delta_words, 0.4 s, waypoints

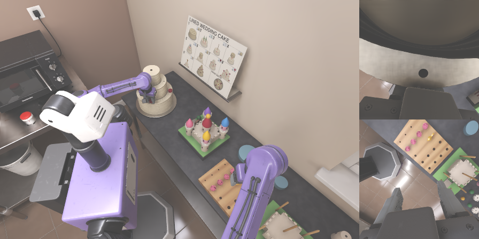R 207 653 240, 1 99 14, 100 -1 -1, 67. L -203 933 883, 5 98 19, 97 0 -25, 29. Base. Camera 1073, -1 79 61, 100 2 0

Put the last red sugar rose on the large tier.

R right 0 L right 0 open 10
